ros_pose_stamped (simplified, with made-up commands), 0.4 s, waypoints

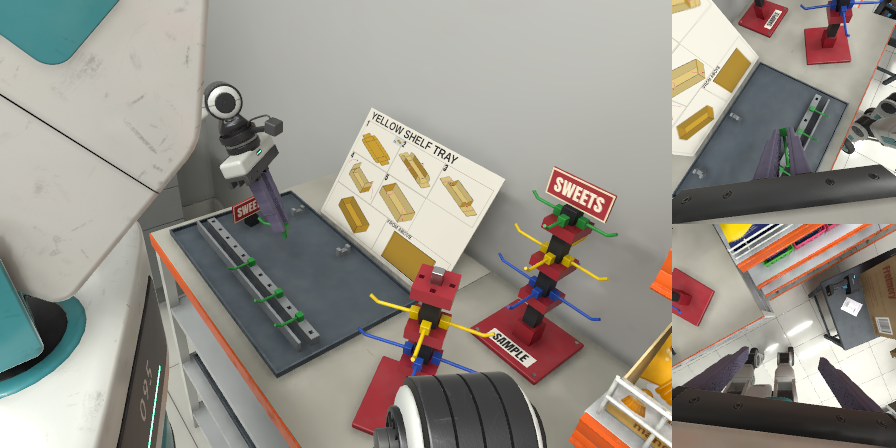R 334 -134 276, 0 0 -100, -17 -98 0, 128. L 290 557 182, 35 -17 -92, -45 -89 -1, 13. Base. Camera 239 -263 763, 16 80 -58, 99 -17 4
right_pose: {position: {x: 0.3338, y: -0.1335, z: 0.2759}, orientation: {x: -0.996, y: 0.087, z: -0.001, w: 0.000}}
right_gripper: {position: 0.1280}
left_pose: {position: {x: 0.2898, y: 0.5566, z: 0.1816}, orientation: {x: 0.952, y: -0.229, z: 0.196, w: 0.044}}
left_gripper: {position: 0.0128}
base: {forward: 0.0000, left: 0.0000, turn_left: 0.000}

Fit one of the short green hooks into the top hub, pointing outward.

right_pose: {position: {x: 0.3343, y: -0.1335, z: 0.2762}, orientation: {x: -0.996, y: 0.087, z: -0.001, w: 0.001}}
left_pose: {position: {x: 0.3529, y: 0.4664, z: 0.2348}, orientation: {x: 0.868, y: -0.455, z: 0.176, w: 0.093}}
left_gripper: {position: 0.0000}
base: {forward: -0.0001, left: -0.0001, turn_left: 0.000}
